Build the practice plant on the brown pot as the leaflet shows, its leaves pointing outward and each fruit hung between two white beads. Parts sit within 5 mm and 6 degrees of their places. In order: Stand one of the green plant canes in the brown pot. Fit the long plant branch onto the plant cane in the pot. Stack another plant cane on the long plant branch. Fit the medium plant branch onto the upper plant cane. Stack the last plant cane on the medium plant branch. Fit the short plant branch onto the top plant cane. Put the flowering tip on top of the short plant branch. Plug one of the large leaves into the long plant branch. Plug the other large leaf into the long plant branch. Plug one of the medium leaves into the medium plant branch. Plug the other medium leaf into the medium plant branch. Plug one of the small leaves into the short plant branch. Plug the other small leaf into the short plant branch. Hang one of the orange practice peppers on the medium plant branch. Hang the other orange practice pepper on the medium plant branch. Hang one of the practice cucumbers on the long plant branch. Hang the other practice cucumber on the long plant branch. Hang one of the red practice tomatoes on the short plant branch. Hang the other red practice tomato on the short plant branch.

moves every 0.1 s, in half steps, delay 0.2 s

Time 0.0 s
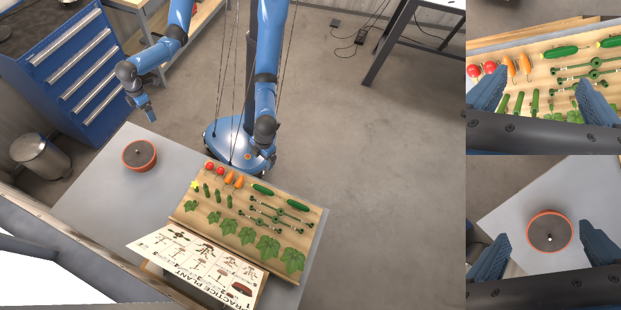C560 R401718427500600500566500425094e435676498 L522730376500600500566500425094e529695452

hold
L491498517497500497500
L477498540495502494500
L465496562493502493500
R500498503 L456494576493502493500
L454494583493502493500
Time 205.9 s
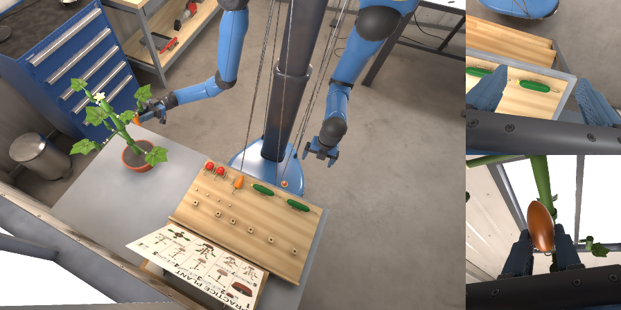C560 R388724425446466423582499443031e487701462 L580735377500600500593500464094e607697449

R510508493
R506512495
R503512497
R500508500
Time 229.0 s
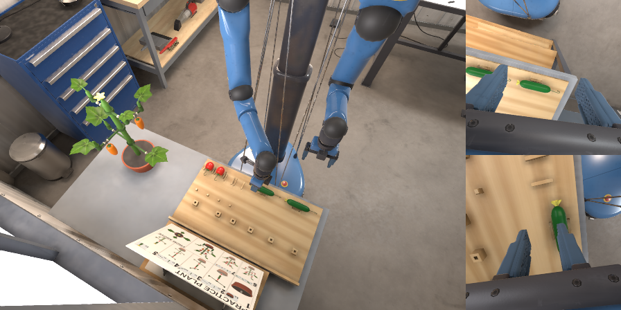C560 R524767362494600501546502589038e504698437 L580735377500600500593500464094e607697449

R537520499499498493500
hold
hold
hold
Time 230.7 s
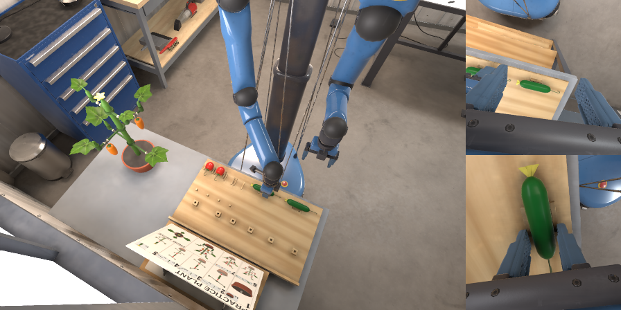C560 R533783361500600501545499589033e507696431 L580735377500600500593501464094e607697449

hold
hold
hold
R500490500
R500480500
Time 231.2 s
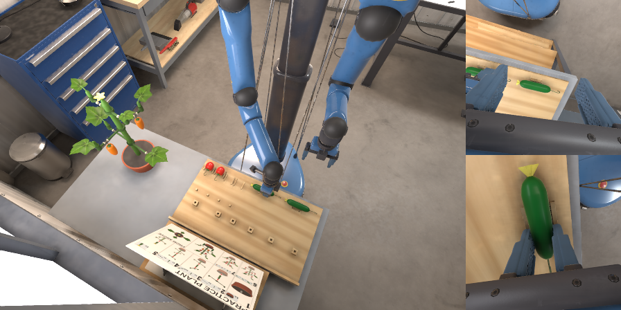C560 R533783361500600501545499589027e507696431 L580735377500600500593501464094e607697449

R500468500
R496454498499500499500
R476438492489508491500
R452430487481516482500
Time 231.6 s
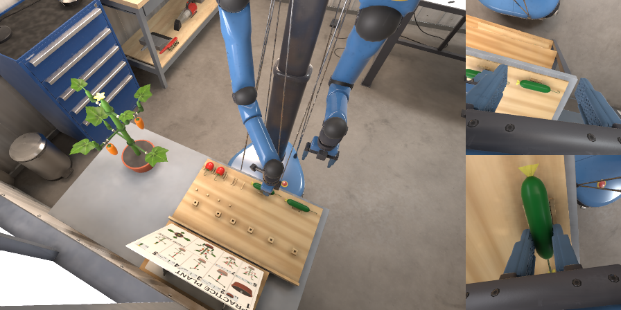C560 R533776361501600500545500589027e506697434 L580735377500600500593501464094e607697449

R427438489481518477500
R411452493483516472500
R404464496481516471500
R401472502480516472500
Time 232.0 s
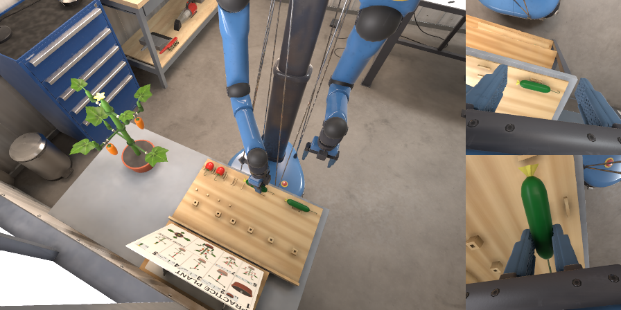C560 R519763359517598486556503583027e498700446 L580735377499600500593501464094e607697449

R399480509478516474500
R400486516477514475500
R402488520477516478500
R402492523477518478500
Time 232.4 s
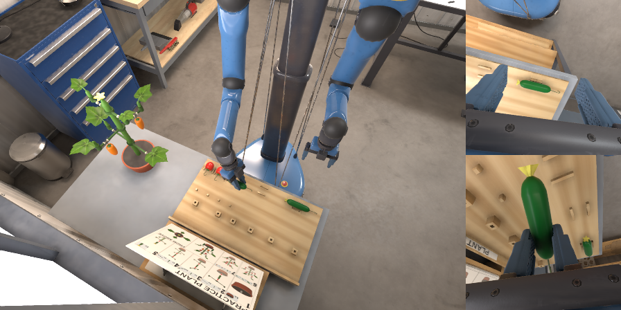C560 R497758361534588468565503576027e496702457 L580735377499600500593501464094e607697449

R401496526475518479500
R404498532474518481500
R410498532474520483500
R414500534475522485500
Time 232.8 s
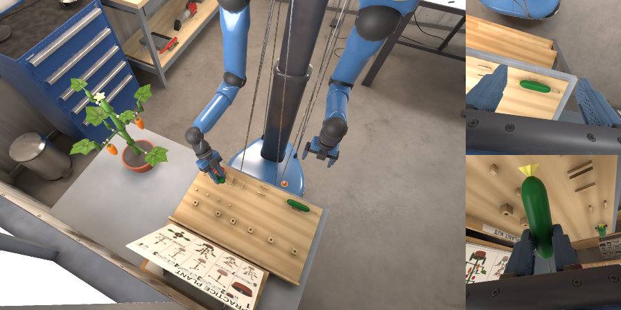C560 R475756367542574447575505566027e497702462 L580735377500600500593501464094e607697449

R418502535474524486500
R421502535474524489500
R425502534475524491500
R429500533475526493500
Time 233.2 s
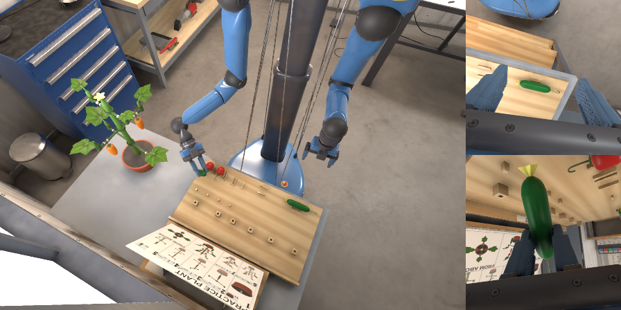C560 R456756374538556426586508550027e498702462 L580735377500600500593501464094e607697449

R434502532476528495500
R437502532476528495500
R438500530477530496500
R439500532479532498500
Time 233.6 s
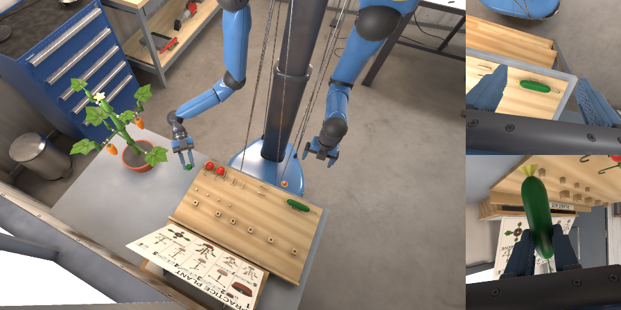C560 R441756382523539411595512530027e496702461 L580735377500600500593501464094e607697449

R442500529479532498500
R444500528480532499500
R445500526482532501500
R447500525482532501500
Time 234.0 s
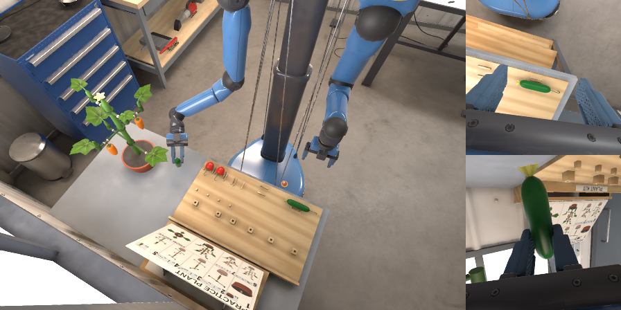C560 R428756389501523403599513504027e495702460 L580735377500600500593501464094e607697449

R447498522483534499500
R445498521485536498500
R447498516486534497500
R447498511486534497500
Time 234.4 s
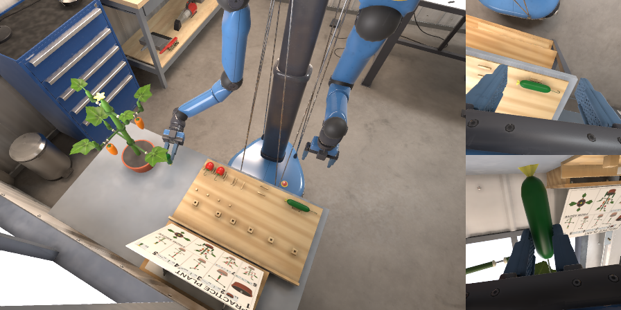C560 R416756394476510403597511477027e493702460 L580735377500600500593501464094e607697449

R448498502485534495500
R452500495486532494500
R462500492489528494500
R473500492492522494500
